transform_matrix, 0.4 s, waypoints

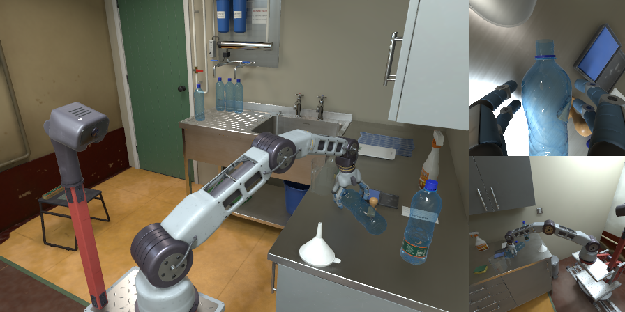R 1023 -370 954, 23 -18 -96, 57 -77 28, 92, tips 18 -55 147, 18 53 147, -18 52 147, -18 -53 147. Base. Camera -224 -475 1638, 82 42 -39, 46 -89 -1
matrix: 0.789 0.570 0.230 1.023 0.610 -0.771 -0.182 -0.370 0.073 0.283 -0.956 0.954; gripper: 0.092; thumb: 0.018 -0.055 0.147; index: 0.018 0.053 0.147; middle: -0.018 0.052 0.147; ring: -0.018 -0.053 0.147
base: 0.000 0.000 0.000

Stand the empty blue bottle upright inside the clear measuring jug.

matrix: 0.788 0.571 0.230 1.023 0.610 -0.773 -0.175 -0.370 0.078 0.278 -0.957 0.954; gripper: 0.083; thumb: 0.018 -0.049 0.146; index: 0.018 0.050 0.147; middle: -0.018 0.050 0.146; ring: -0.018 -0.050 0.147
